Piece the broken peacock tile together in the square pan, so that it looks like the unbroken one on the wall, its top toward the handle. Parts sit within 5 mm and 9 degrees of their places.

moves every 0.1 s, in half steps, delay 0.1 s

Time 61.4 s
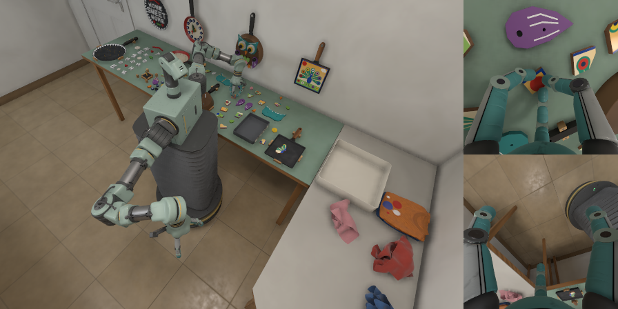C553 R462732324500600500502500600142t500418647i571541647m429541647e398702334 L517778599490596474466473410017t500509642i519495646m480494646e455702615

L498496501
L498488501
L500474500
L499454498501494502500e493492500
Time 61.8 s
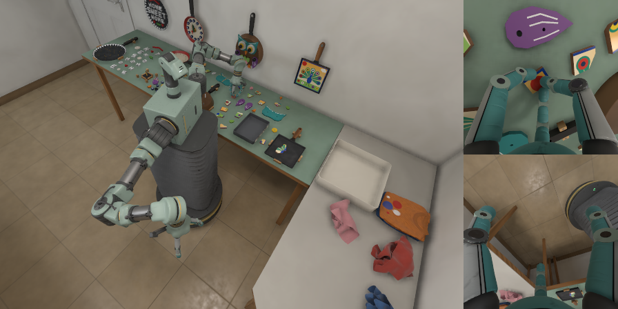C553 R462732323500600500502500600142t500418647i571541647m429541647e398702334 L517777599490596474466473410016t500507642i520495646m480495646e455702615

L501432495504486502500e495490499
L510412485508470505500e497488499
L519400470511454507500
L541406440514438508500
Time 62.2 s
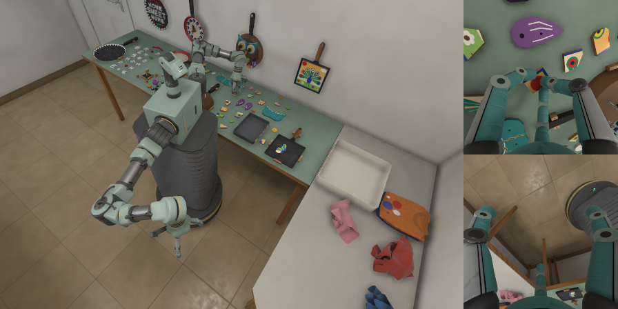C553 R462732324500600500502500600142t500418647i571541647m429541647e398701334 L518764597491597476477475406016t500507642i520495646m480495646e454699615

L563424411517428509500
L582456388519422507500e607516499
L590480378518418506500e632520490
L592494374516416504500e644516479
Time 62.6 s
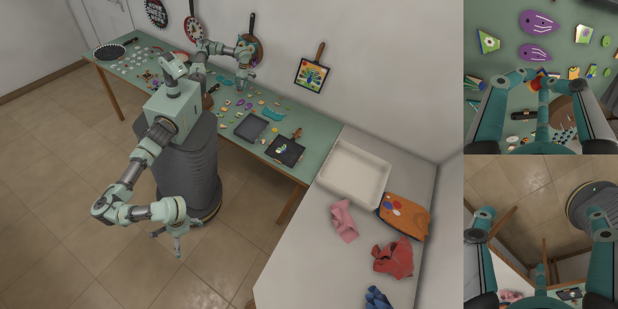C553 R461732323500600500502500600142t500418647i571541647m429541647e398701334 L528753584495598483515484402016t500507642i520495646m480495646e464699615

L591496372515414502500
L591498372513414499500
L591498372512416497500
L591498372511416496500
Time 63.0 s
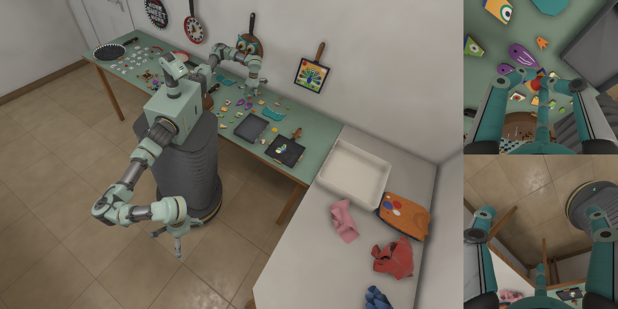C553 R462732324500600500502500600142t500418647i571541647m429541647e398702334 L545752561499600492562494422016t500507642i520495646m480495646e491701610

L591498372510416494500
L591496372509414492500e638498396
L590496375508414490500e631498384
L590496375509416488500e621496371
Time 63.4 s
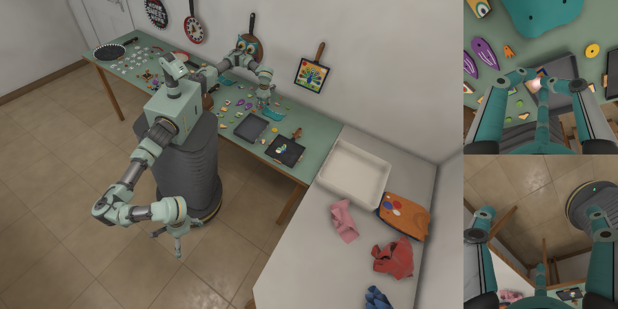C553 R462732323500600500502500600142t500418647i571541647m429541647e398702334 L565752535505600501595496470016t500507642i520495646m480495646e524701589

L590500375508416486500
L591502372507416484500
L587510377504416484500
L576536393505418481500
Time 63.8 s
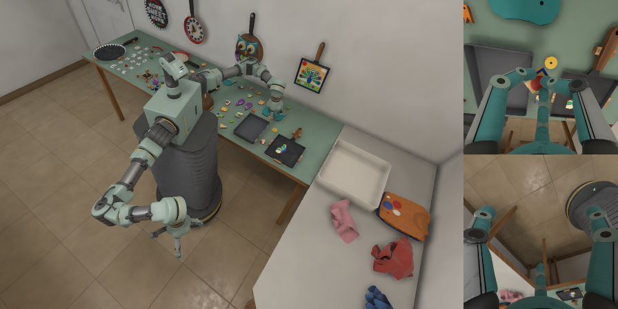C553 R462732323500600500502500600142t500418647i571541647m429541647e398702334 L582753513510599511597488521016t500507642i520495646m480495646e542701564

L560562414504420479500e543534383
L538580447503426477500e526534416
L520580471499436479500e515526447
L506566491500452484500e505524474
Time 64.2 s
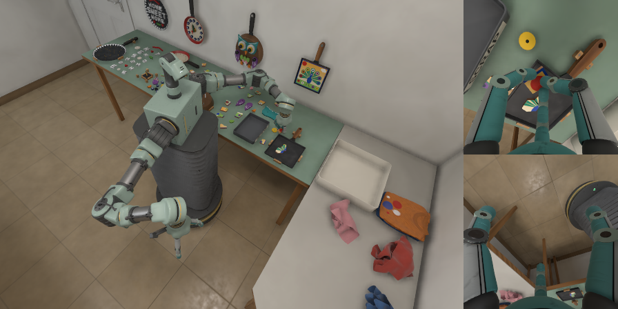C553 R462732323500600500502500600142t500418647i571541647m429541647e398702334 L592764498514597519574476563016t500507642i520495646m480495646e548707547

L502548499498468489500e502520485
L499526503499484494500e500516493
hold
L499500503499498498500
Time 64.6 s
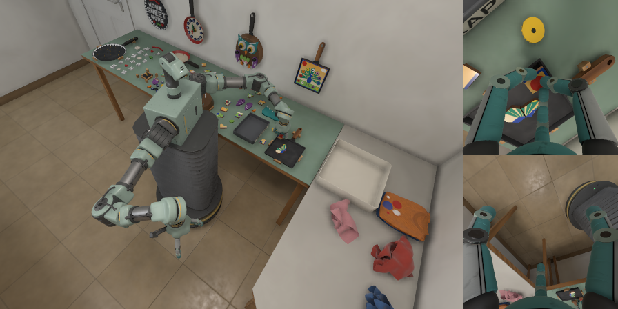C553 R462732323500600500502500600142t500418647i571541647m429541647e398702334 L593772497516596522559473576016t500507642i520495646m480495646e549709546

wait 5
L498496504
hold
hold
hold
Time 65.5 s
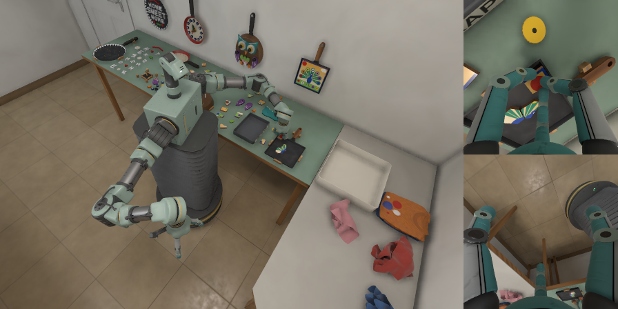C553 R462732323500600500502500600142t500418647i571541647m429541647e398702334 L593772497517596522558472576016t500507642i520495646m480495646e549710546

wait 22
L498502504497498499500
L498504504
L496508505497496499500
L497508502497498499500
L497508502
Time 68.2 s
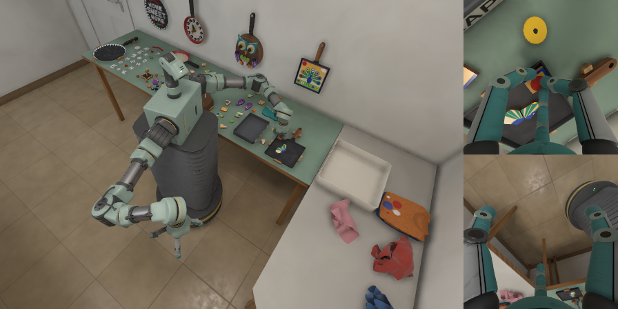C553 R462732323500600500502500600142t500418647i571541647m429541647e398702334 L593773497517596521557473577016t500507642i520495646m480495646e548710547

L499508503
L499506503
L499504503
hold
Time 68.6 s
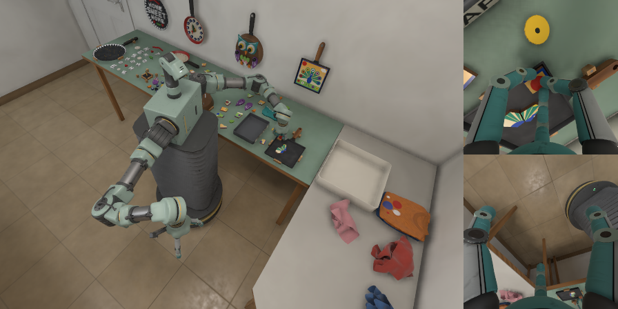C553 R462732323500600500502500600142t500418647i571541647m429541647e398702334 L593775498517596520557474578016t500507642i520495646m480495646e548712547

hold
hold
hold
hold
hold
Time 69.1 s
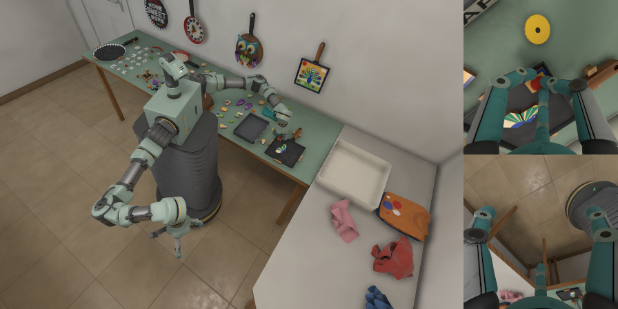C553 R462732323500600500502500600142t500418647i571541647m429541647e398702334 L593776497517596520557474578016t500507642i520495646m480495646e548712547

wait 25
L500498504t500501500i486504494m513504494
L501498506t500508502i493500497m507500497
Lt500515504i501496500m499496500
Lt500516504i504494500m496494500
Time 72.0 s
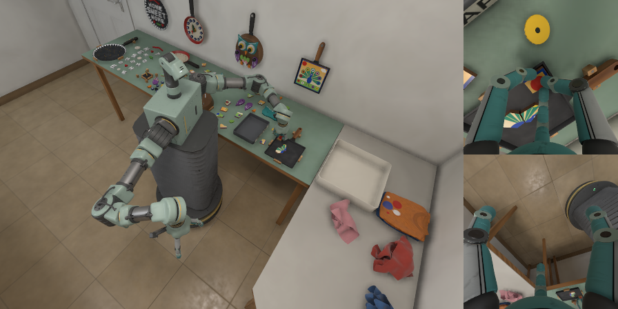C553 R462732323500600500502500600142t500418647i571541647m429541647e398702334 L593776497517596520557474578018t500510642i520495646m480495646e548712547

L500498504i504493501m496493501
L499496503i503494501m498495501
L499486503
L497474502t500501500
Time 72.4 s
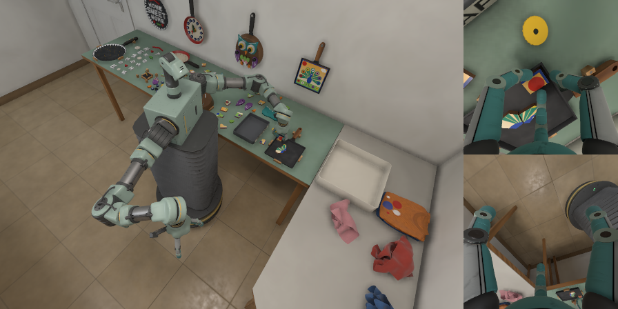C553 R462732323500600500502500600142t500418647i571541647m429541647e398702334 L593776498517596520557474578034t500525646i522489646m477488647e548712547

L498454504499496498500
L492438507497492499500t500504500i503498500m497498500
L485418518495484499500t500510500i508496500m491495500
L470406532493474500500i508496500
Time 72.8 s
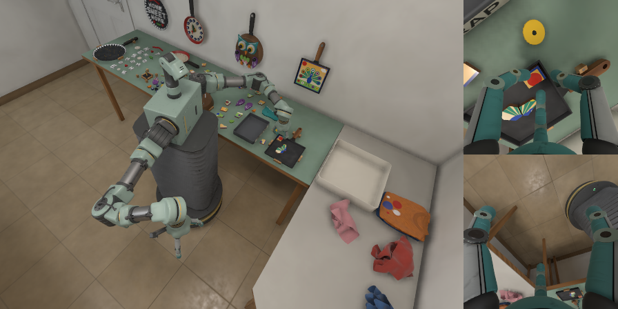C553 R462732323500600500502500600142t500418647i571541647m429541647e398702334 L593767499517597520554474580040t500528646i524485647m476486647e548706549

L446414558490464499500m494497500
L421434583487458498500
L403464603487456498500t500501500
L397484611488454500500
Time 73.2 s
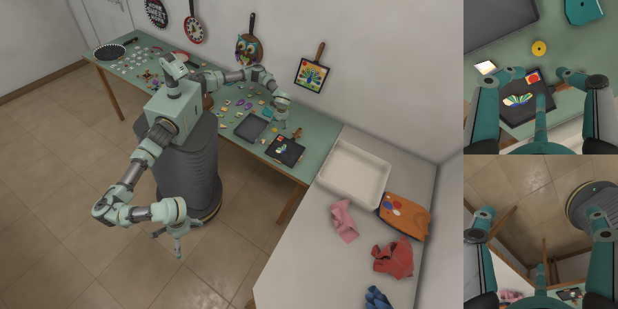C553 R462732323500600500502500600142t500418647i571541647m429541647e398702334 L585754507515597517538478590056t500536646i531482647m469482647e544701560

L393496614489454502500
L393500614489454502500
L392500615489454502500
L392500615490452503500
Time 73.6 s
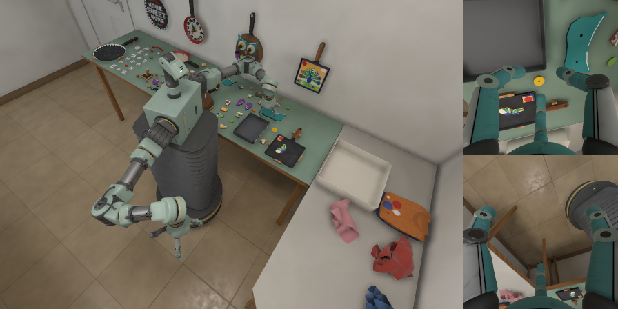C553 R462732323500600500502500600142t500418647i571541647m429541647e398702334 L563752529510599513508486599056t500536646i531482647m469482647e526703588

L392498615490452503500
L393498614490454503500
L392498612492454502500
L395498613493454504500
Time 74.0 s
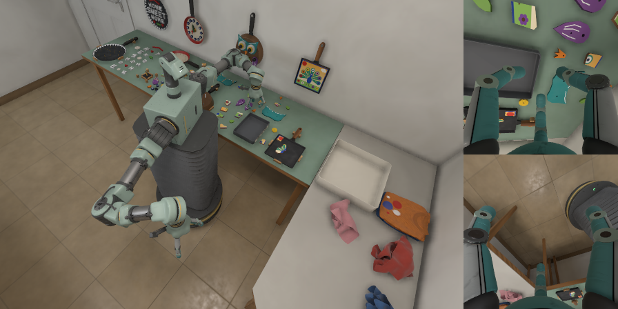C553 R462732323500600500502500600142t500418647i571541647m429541647e398702334 L546752547506599510482492598056t500536646i531482647m469482647e508703602

L400498617493452504500e334478561
L405498621493452504500e328478543
L405498621493452504500e326484528
L401498618494454506500e328482513
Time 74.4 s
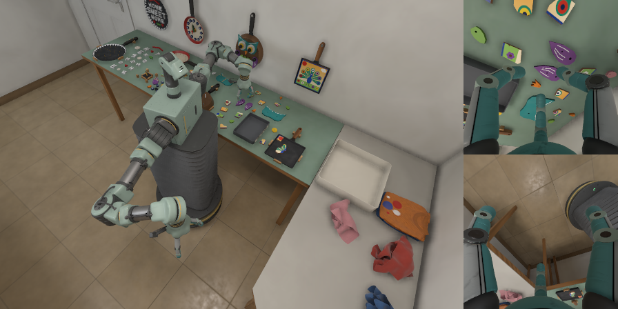C553 R462732323500600500502500600142t500418647i571541647m429541647e398702334 L528752568502600506454495589056t500536646i531482647m469482647e477698614

L392498612494454506500e330488497
L385498604495454508500e341488484
L383498601497454507500e348488473
L386498602497454507500e359486464
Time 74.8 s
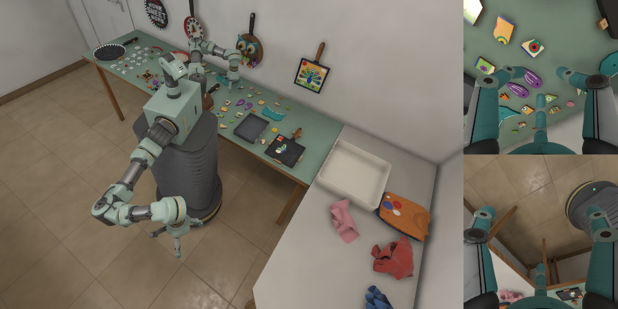C553 R461732323500600500502500600142t500418647i571541647m429541647e398702334 L506752590497600502428496569056t500536646i531482647m469482647e439695613

L389500607497454507500e379484459
L391498610498452508500e397480457
L392498612499452510500e418480461
L396498610501454509500
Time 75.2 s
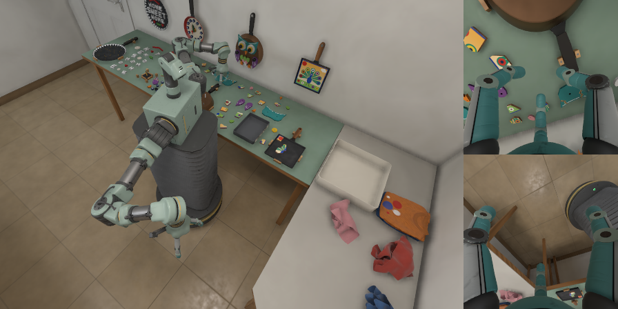C553 R461732323500600500502500600142t500418647i571541647m429541647e398702334 L486752609493600498411494545056t500536646i531482647m469482647e419692605

L407500598500460507500
L420500584500466507500
L431498575501470506500e477524488
L427496577502470508500e485578498
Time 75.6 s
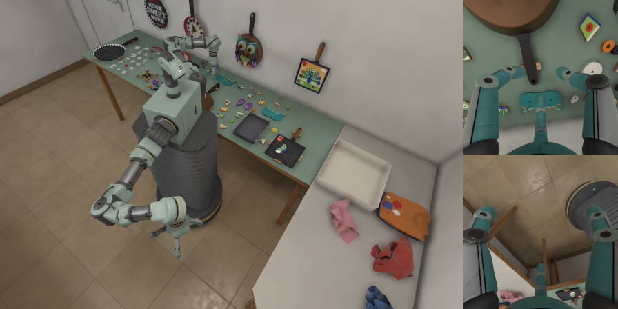C553 R461732323500600500502500600142t500418647i571541647m429541647e398701334 L471752625489599495403491524056t500536646i531482647m469482647e413690602

L423500582502466508500e489596502
L416502588501462509500e497554502
L407500598501458509500e509502506
L399498608502456511500
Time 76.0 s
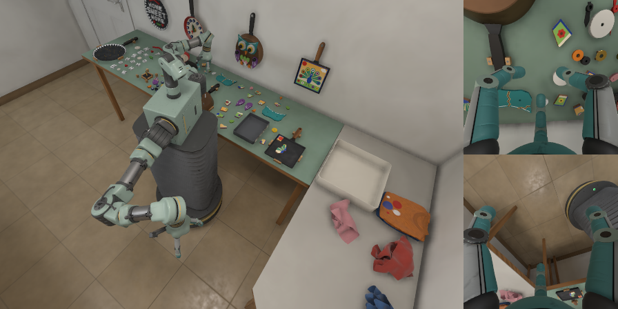C553 R461732323500600500502500600142t500418647i571541647m429541647e399702334 L457752639486599493401487503056t500536646i531482647m469482647e410702601

L394500611503454512500e533466520
L399508608504454514500e548474525
L410524599504456514500
L426544582506458513500
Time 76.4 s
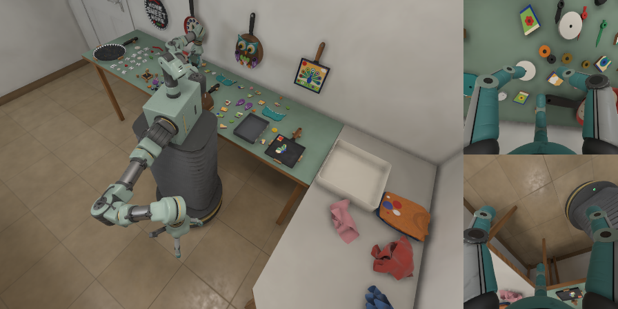C553 R461732323500600500502500600142t500418647i571541647m429541647e398702334 L438753658482598488405480476056t500536646i531482647m469482647e415697604

L448564557506462513500
L468572536504466511500
L487566517503476510500
L496548509503484505500
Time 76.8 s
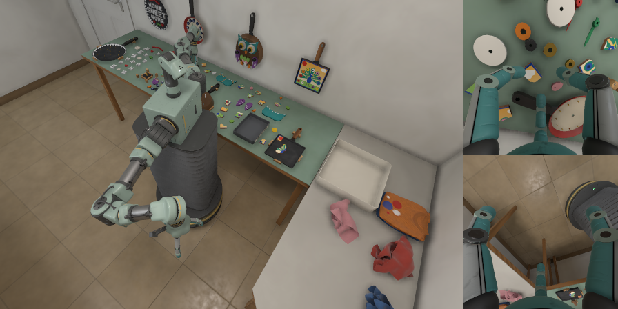C553 R461732324500600500502500600142t500418647i571541647m429541647e398701334 L427763670478597485416474453056t500536646i531482647m468482647e427703610

L499526503
hold
L500500500501500502500
hold
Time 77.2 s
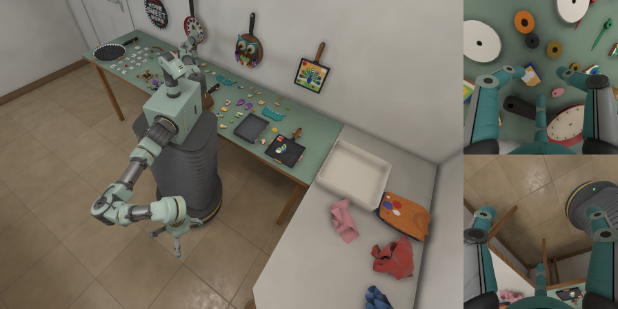C553 R461732324500600500502500600142t500418647i571541647m429541647e398701334 L426770671477596485420473446056t500536646i531482647m469482647e430707611

hold
hold
hold
L501498497
hold
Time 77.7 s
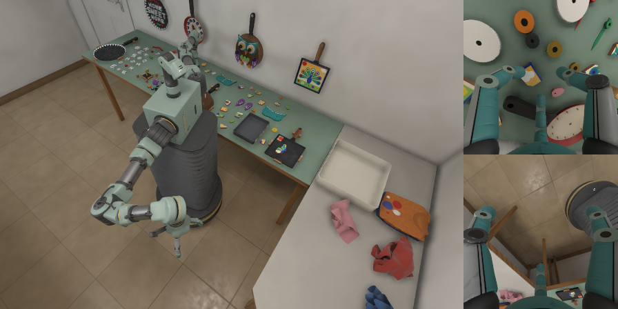C553 R461732324500600500502500600142t500418647i571541647m429541647e398701334 L426769671477596485420472446056t500536646i531482647m469482647e430707611

L501500497
hold
hold
L500498500
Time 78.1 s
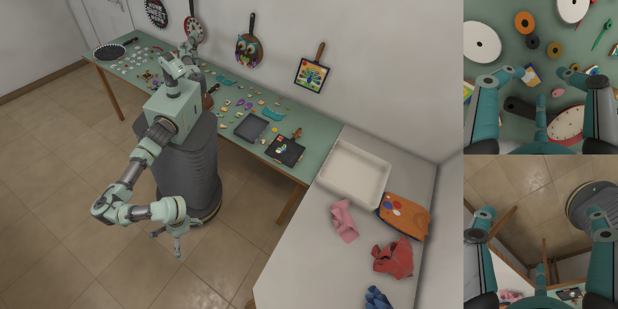C553 R461732324500600500502500600142t500418647i571541647m429541647e398701334 L427770670477596485420472446056t500536646i531482647m469482647e430707610

hold
L500504500
L497512499499504498500
L497522499
L495528499499504498500
L497528499
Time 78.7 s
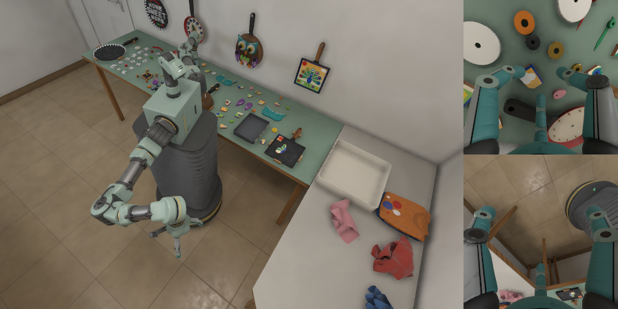C553 R461732324500600500502500600142t500418647i571541647m429541647e398701334 L426772670477596485419473448056t500536646i531482647m469482647e430709610

L497524499500502500500t500499500i498501500m502501500
L500516500t500490500i491505500m509505500
L500510500t500488500i489506500m511506500
Lt500492500i493504500m507504500
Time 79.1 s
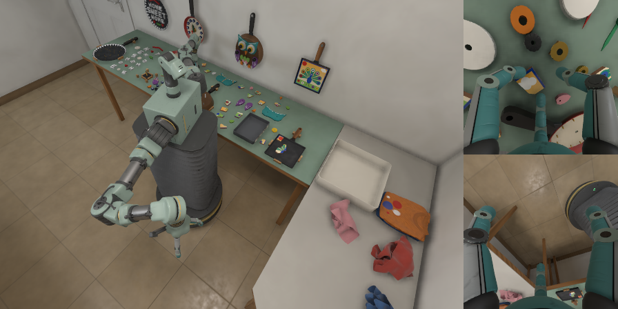C553 R461732324500600500502500600142t500418647i571541647m429541647e398701334 L426777670477596485419473449051t500534647i529483647m471483647e431712610

L497502499t500498499i494503498m507503498
Lt500497498i489505495m512504495
Lt500493497i484507493m516507493
Lt500494497
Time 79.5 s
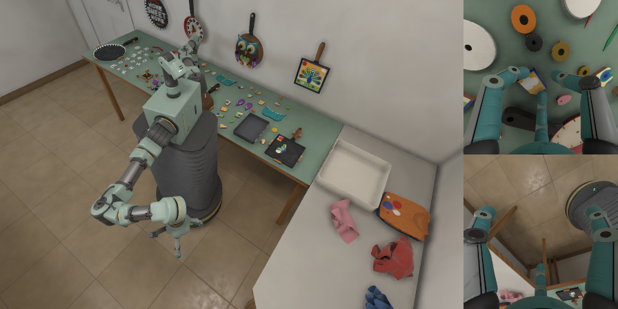C553 R461732323500600500502500600142t500418647i571541647m429541647e398701334 L426777670477596485419473449040t500525646i527488647m473488647e431712610

hold
hold
hold
L500490500
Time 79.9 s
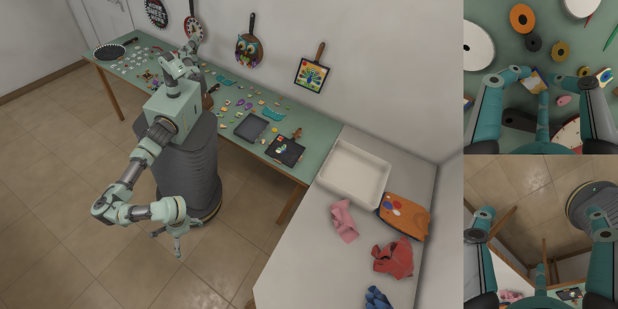C553 R461732324500600500502500600142t500418647i571541647m429541647e398701334 L426777670477596485419473449035t500519643i527490646m473491646e431712610

L500478500
L502458499499504498500
L502440496498508497500
L510420489495520496500
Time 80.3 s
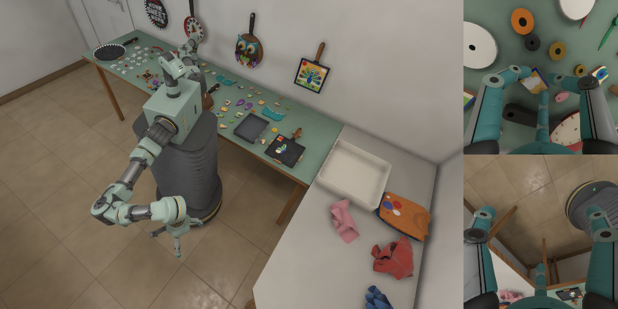C553 R461732324500600500502500600142t500418647i571541647m429541647e398701334 L426773670477596485418473450035t500519643i527490646m473491646e430710610

L520404479493532492500
L541406456491544489500
L565420433489550486500
L586446411486556485500
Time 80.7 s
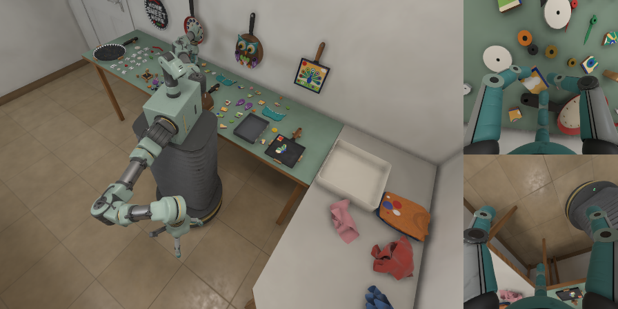C553 R461732324500600500502500600142t500418647i571541647m429541647e398701334 L433756664479597486407476473035t500519643i527490646m473491646e420696607

L599472398485558483500
L607490391487560482500
L609498390487560482500
L610500392488560484500
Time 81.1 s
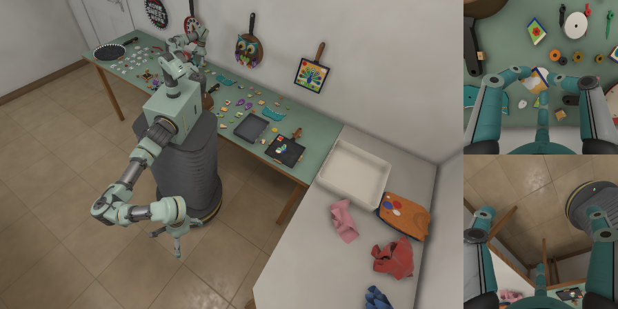C553 R461732323500600500502500600142t500418647i571541647m429541647e398701334 L449752647483597486402484506035t500519643i527490646m473491646e414693603

L611500391488560484500e509524506
L611500391490560483500
L611500391491560482500
L610500392491560482500
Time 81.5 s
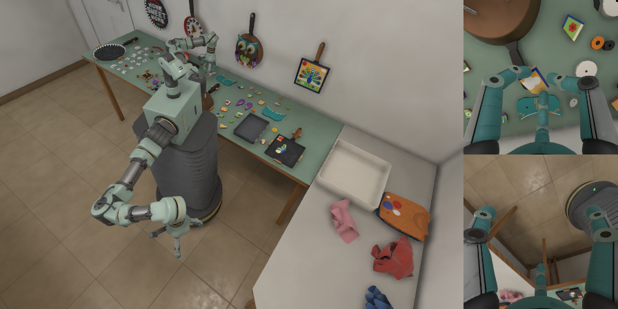C553 R461732323500600500502500600142t500418647i571541647m429541647e398702334 L472752625487598486412495547035t500519643i527490646m473491646e416697604

L609500390491560482500e554532528
L610500392492560484500e570538530
L610498392492560484500
L608498393492562484500
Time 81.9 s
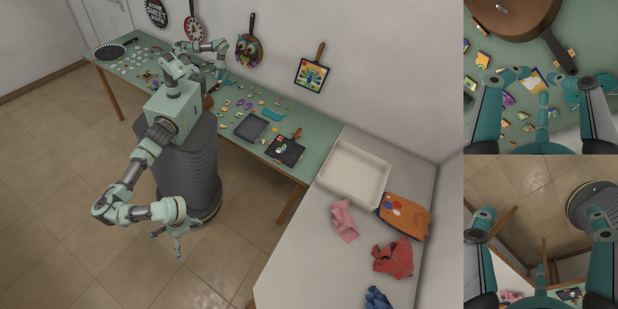C553 R461732323500600500502500600142t500418647i571541647m429541647e398702334 L489752607491599485433505574035t500519643i527490646m473491646e424701608

L608498393494562483500
L608498393494560483500e620524525
L612498395497560483500e632520521
L609498394497560483500e637512513
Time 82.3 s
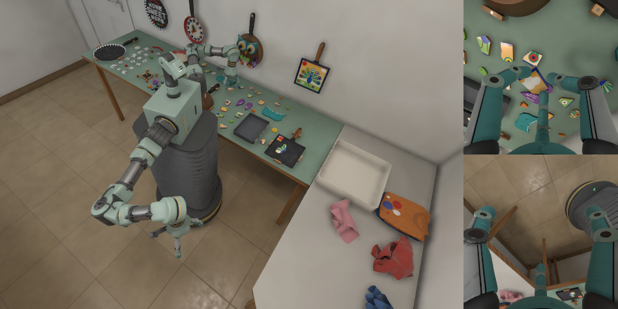C553 R462732323500600500502500600142t500418647i571541647m429541647e398701334 L512752585496599485471513595035t500519643i527490646m473491646e449706615

L604498390497560483500e644500502
L602498387497560483500
L603496389499560482500
L604496390499562482500
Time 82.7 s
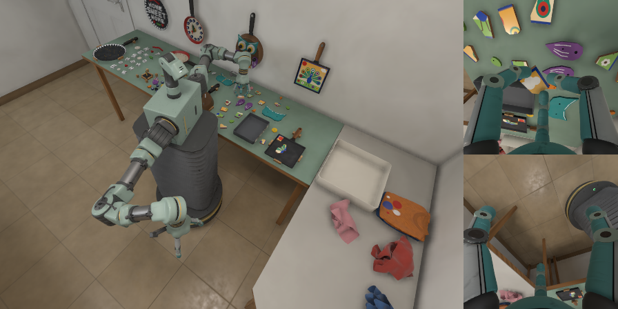C553 R462732323500600500502500600142t500418647i571541647m429541647e398702334 L532752565500599485510515598035t500519643i527490646m473491646e476705614

L605498392499562482500
L605498392500560484500
L605498392501560483500e636474434
L607496391503560482500e631474428
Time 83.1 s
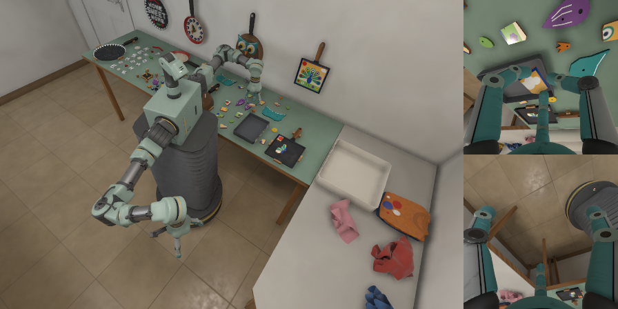C553 R462732323500600500502500600142t500418647i571541647m429541647e398702334 L549752548503599485543513589035t500519643i527490646m473491646e495702608

L608496393503560482500e624474418
L607498391503560482500e615482412
L605498392503560482500e609484402
L605498392503560482500e600484395
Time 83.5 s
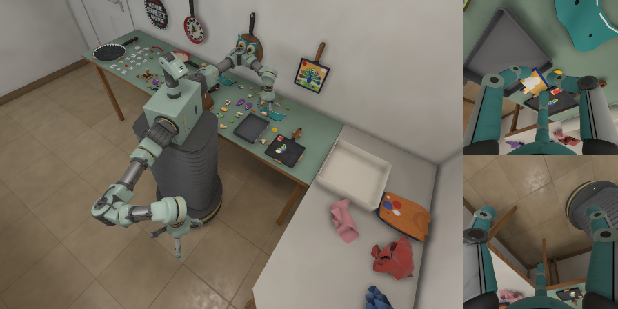C553 R462732323500600500502500600142t500418647i571541647m429541647e398702334 L572752525508599485578504563035t500519643i527490646m473491646e524697590

L606496394506560482500
L606496394506560482500
L606496394507560481500
L606498394507560481500
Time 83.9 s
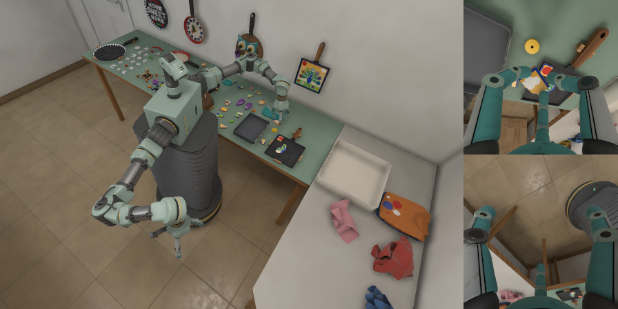C553 R462732323500600500502500600142t500418647i571541647m429541647e398702334 L589752508511598485594495534035t500519643i527490646m473491646e536694574

L606498394507560481500
L605500395507560481500
L602506398509558483500
L593524406510558482500
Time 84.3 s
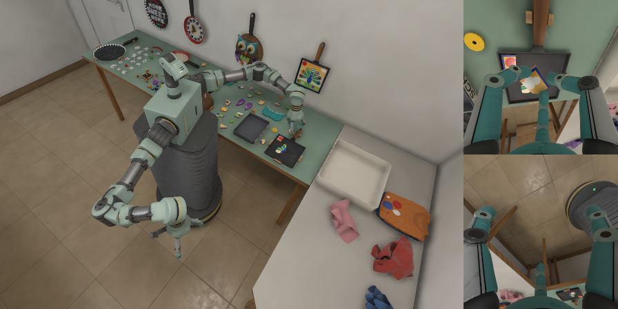C553 R462732323500600500502500600142t500418647i571541647m429541647e398702334 L611753486516597484598483491035t500519643i527490646m473491646e549694542

L579550422510558482500
L556572445510556482500
L534580470511550484500
L515572491508540486500
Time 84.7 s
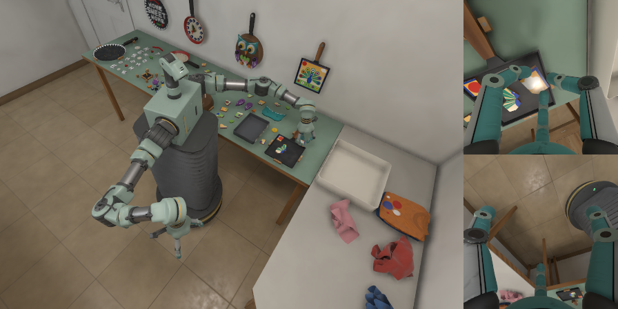C553 R462732323500600500502500600142t500418647i571541647m429541647e398702334 L623764473520597485587475456035t500519643i527490646m473491646e551701520

L505558501505530490500
L500538504503518493500
hold
L497504502
